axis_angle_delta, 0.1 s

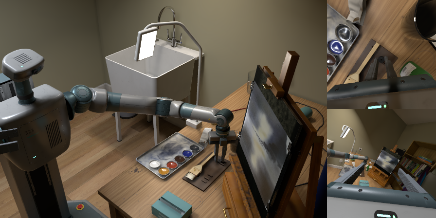R 459 -235 597, 42 91 -7, 87 -38 33, 128. L 636 633 30, 0 1 -100, 72 69 0, 24. Base. Camera 1231 -493 1147, -55 63 -54, 76 65 -1

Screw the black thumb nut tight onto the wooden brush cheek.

right position: 0.0 0.0 0.0; rotation: 0.34 -0.94 0.04 0.1
left position: -0.2 -0.8 2.4; rotation: -0.20 0.21 0.96 0.3; gripper: 1.9
base: 0.0 0.0 0.0
